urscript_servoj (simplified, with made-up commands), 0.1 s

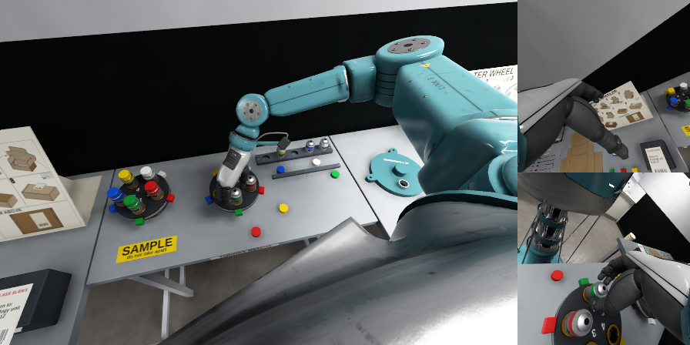R joints 87 46 -105 105 115 -52 -67, 372 -129 122, 1 0 -100, -36 93 -1, 38, tips 15 20 124, 24 74 125, 6 74 125. L joints 108 58 -49 97 80 -112 33, 445 350 529, 0 0 -100, -100 0 0, 96, tips 15 12 123, 21 -106 124, 4 -106 125. Torso joints 392. Base. Head -31 54. Camera 104 -38 589, 51 -31 -81, -52 -85 0
right: servoj([1.5214, 0.8003, -1.8330, 1.8326, 2.0073, -0.9101, -1.1698])
right: rq_move(154)
right: set_thumb([0.015, 0.020, 0.124])
right: set_index([0.024, 0.074, 0.125])
right: set_middle([0.006, 0.074, 0.125])
left: servoj([1.8850, 1.0064, -0.8616, 1.6899, 1.3939, -1.9534, 0.5747])
left: rq_move(0)
left: set_thumb([0.015, 0.012, 0.123])
left: set_index([0.021, -0.106, 0.124])
left: set_middle([0.004, -0.106, 0.125])
set_torso([0.392])
set_base([0.000, 0.000, 0.0000])
set_head([-0.5456, 0.9386])

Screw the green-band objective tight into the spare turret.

right: servoj([1.5017, 0.6324, -1.7892, 1.6337, 2.1071, -1.2487, -1.6337])
right: rq_move(153)
right: set_thumb([0.014, 0.020, 0.124])
right: set_index([0.023, 0.073, 0.125])
left: servoj([1.8799, 1.0101, -0.8613, 1.6947, 1.3950, -1.9498, 0.5762])
set_torso([0.394])
set_base([0.000, 0.000, -0.0003])
set_head([-0.5428, 0.9384])
